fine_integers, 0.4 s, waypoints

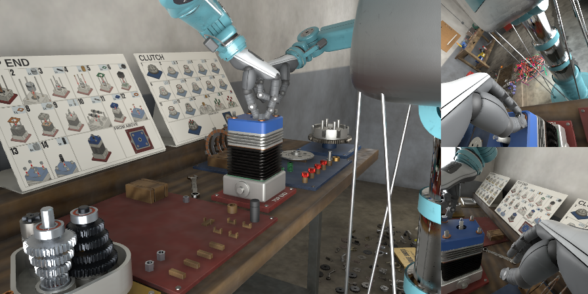R 515 -29 210, -32 39 -86, 52 84 19, 21, tips 15 29 125, 21 65 125, 4 65 125. L 366 130 203, 0 0 -100, 56 83 0, 0, tips 15 -36 124, 16 -58 126, 6 -44 64. Base. Camera -311 704 340, 80 -55 -23, -57 -82 -1
51526,-2940,21022,-6678,-25934,-4277,2090,1498,2875,12459,2078,6465,12496,418,6464,12503,36625,12999,20273,9275,29992,-60,38,1502,-3589,12426,1567,-5813,12589,646,-4442,6362,0,0,0

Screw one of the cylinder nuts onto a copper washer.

51526,-2928,21044,-6675,-25936,-4288,2070,1553,2931,12432,2082,6472,12495,420,6484,12511,36670,12965,20262,21007,23361,-8,0,1628,-5070,11859,1865,-4045,11895,637,-4437,6342,8,-5,-2
